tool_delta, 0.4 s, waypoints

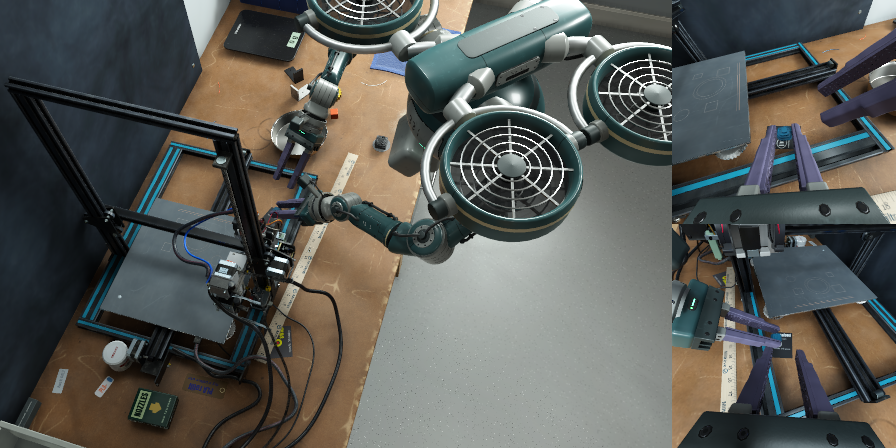R -154 1369 936, -44 68 -58, -80 0 60, 33. L -171 1412 877, -73 59 35, 46 5 89, 21. Camera 1472, -2 86 51, 100 2 0

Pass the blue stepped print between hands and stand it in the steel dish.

R505498500504499503500 L514497483510492531498
